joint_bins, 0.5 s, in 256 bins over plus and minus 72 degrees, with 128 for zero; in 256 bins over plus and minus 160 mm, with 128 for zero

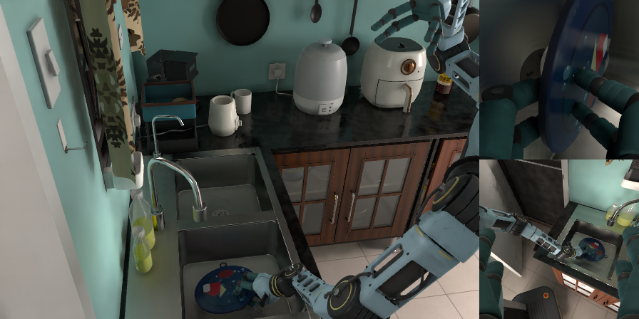R joints 91 44 -26 119 116 -86 109, 320 -62 801, 21 82 -53, 95 -29 -8, 112, tips 19 -66 131, 19 66 131, -19 66 131, -19 -66 131. L joints 24 29 -69 65 -21 -38 -85, 531 229 66, 72 10 -69, 69 9 72, 5, tips 19 20 128, 19 0 125, -19 -1 126, -19 20 129. Torso joints 786. Camera 69 896 1106, 48 -67 -57, -81 -59 0

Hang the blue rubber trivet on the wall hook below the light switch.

128 128 128 128 128 128 128 255 128 128 128 128 128 128 128 128 128 128 128 128 123 134 133 143 100 118 144 0 128 128 129 128 126 130 128 127 129 128 129 129 128
